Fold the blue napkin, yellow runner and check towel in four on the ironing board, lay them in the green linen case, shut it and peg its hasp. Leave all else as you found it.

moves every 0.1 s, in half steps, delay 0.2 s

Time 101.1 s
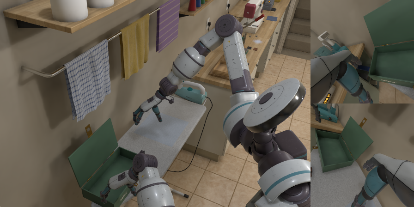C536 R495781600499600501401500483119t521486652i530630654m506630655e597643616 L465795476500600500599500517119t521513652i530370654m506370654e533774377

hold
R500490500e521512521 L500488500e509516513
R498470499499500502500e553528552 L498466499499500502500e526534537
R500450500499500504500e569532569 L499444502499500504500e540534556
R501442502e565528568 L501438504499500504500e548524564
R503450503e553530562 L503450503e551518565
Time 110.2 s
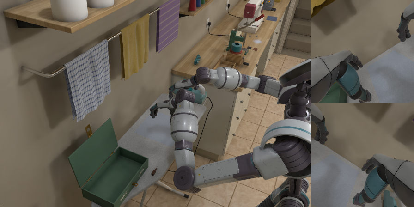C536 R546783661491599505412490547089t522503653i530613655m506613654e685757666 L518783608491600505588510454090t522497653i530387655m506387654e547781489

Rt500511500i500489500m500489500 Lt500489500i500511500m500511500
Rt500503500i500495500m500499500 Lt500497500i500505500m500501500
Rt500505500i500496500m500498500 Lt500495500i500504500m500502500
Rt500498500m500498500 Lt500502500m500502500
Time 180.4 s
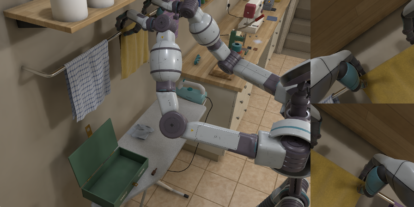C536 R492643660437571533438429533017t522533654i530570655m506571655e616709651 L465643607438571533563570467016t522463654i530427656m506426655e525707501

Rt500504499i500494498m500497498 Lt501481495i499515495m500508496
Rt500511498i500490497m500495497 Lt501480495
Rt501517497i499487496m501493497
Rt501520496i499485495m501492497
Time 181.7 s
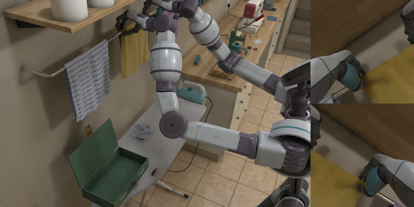C536 R492642660437570533438429533014t521533654i530568656m505568656e616709651 L465643607438571533563570467014t521462654i529427656m505426656e525707502

R512488493 L511488493
R517482491 L516482490
R522480488 L520478487
R522480488 L525474487
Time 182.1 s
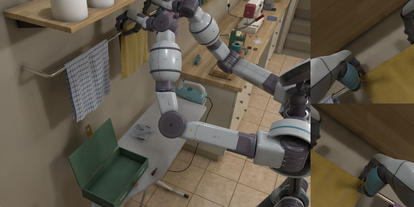C536 R492642660437571533438429533014t521533654i530567656m505568656e616709651 L465643607438571532563570467014t521462654i529427656m505426656e525707501

R515490492501500498500t501512497 L520482489t501484495
R510496495t502512497 L511492493
R519492491 L517490491t502489496
R534484483t502512497i500491497m500499500 L532484483
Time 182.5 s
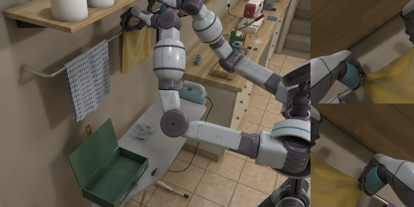C536 R497637657437571533438429533000t521541652i529560654m506560652e617707651 L470638604438571533563571467000t521453652i529435654m506434652e525705501

R549476475e517488513 L549476475
R559476472t502513497m500498500 L559476472e497490489
R563494479497500495500 L563494479499500498500e498496491
R566516490496500493500m500498499 L564516490498500493500e500502500
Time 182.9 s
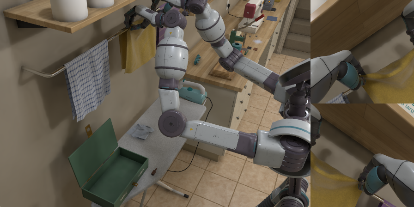C536 R502635655437571533437429533000t521542653i530560654m506560653e619706653 L475635601438571533563571467000t521453652i529435654m506434652e525704500

R576532498495500490500t501513496m500497499 L574530497495500490500
R590538498493500488500 L587536497493498488500
R602536495493500488500 L600534494493498488500
R604534494493500488500t501514496 L602534493493500488500
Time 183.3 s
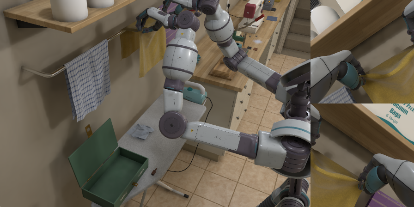C536 R519638651440574532435433534000t521543653i530560654m506558653e625708657 L491638597440574532565568466000t521453652i529435654m506434652e525705499

R597544496494500486500 L597540496493500488500e503492505
R587552503494500486500 L585552502491500487500e499484496
R574566512492500485500 L571564509491500487500e499494502
R563576519492500485500 L561576518492500485500e500500500
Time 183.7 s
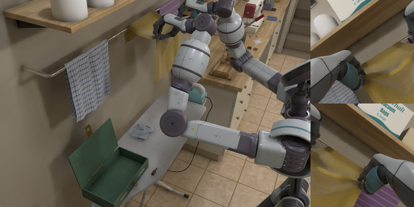C536 R540646649446579529430439537000t521543653i530560654m506558653e637713664 L512646596446579529570562464000t521453652i529435654m506434652e526706502

R554586529492500485500 L556584529494500486500e502510507
R551588532493500488500 L551586532493500488500e501508504
R545602537493500488500e582558518 L545600537493500488500e496496486
R540602539493500488500 L539600539493500489500e491466468
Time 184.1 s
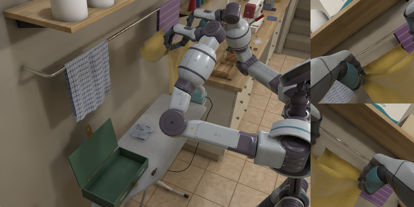C536 R553662653453585525425447539000t521543653i530560654m506558653e650721669 L525662600453584526575554461000t521453652i529435654m506434652e525706502

R536600540493500488500 L537598538495500488500e494444463
R534610541493500488500 L534608539494500486500e497444470
R535608544495500488500 L534608541494502486500e499442481
R535606544493500488500 L535606542495502488500e503474503
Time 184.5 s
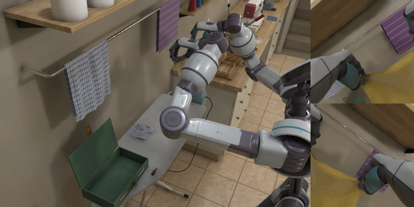C536 R562684661460589521421454541000t521543653i530560654m506558653e667734672 L534684607458588521579547460000t521453652i529435654m506434652e524701497

R535608544493500489500 L535606542495500488500e505518526
R535606542495500490500 L537606544495502488500e508546542
R535608542495500488500 L535606544493502488500e510556545
R536606540493500488500 L535606542495500488500e510548543
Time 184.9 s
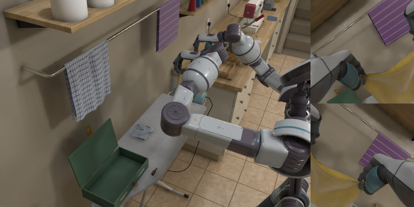C536 R570706670466592518418462543000t521543653i530560654m506558653e687744671 L541706616465592518582539458000t521453652i529435654m506434652e525696497

R536606540493500489500 L536606540495500488500e511504533
R534604539495500490500e577522481 L534604539495500490500e512480529
R530584534496500493500 L530580534496500493500e513490527
R522566525496500493500 L522566523496500493500t502490497e510518524
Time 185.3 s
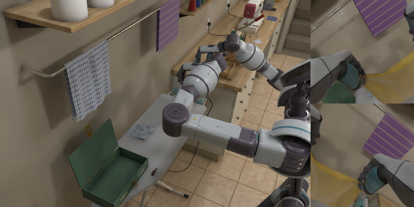C536 R577729678474596514415470544000t521543653i530560654m506558653e706749669 L549729624473595514585530456000t521453652i529435654m506434652e527704506

R511536514 L511538512
hold
R499500498 Li500508497
R501500498
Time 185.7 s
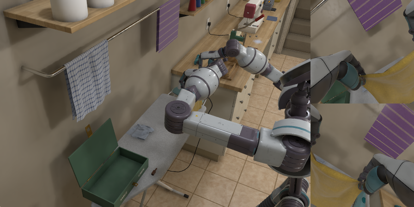C536 R581740683477597512414475545000t521543653i530560654m506558653e715752666 L553740629477597511586526456000t521453652i529435654m506434652e529704511

hold
hold
R501500502 L501498502
L501498502
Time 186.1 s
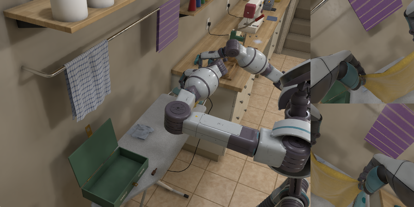C536 R581740682478597512414475545000t521543653i530560654m506558653e715752666 L553740628477597512586526456000t521452652i530435654m506434652e529704511

R502498501 L502498501
hold
hold
hold
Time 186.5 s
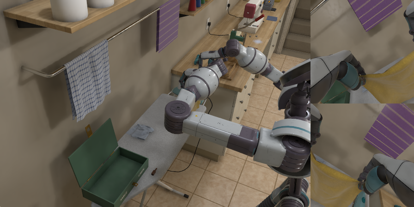C536 R582740683478597512414475545000t521543653i530560654m506558653e716751666 L553740629477597512586526455000t521452652i530435654m506434652e529704511

hold
hold
hold
hold
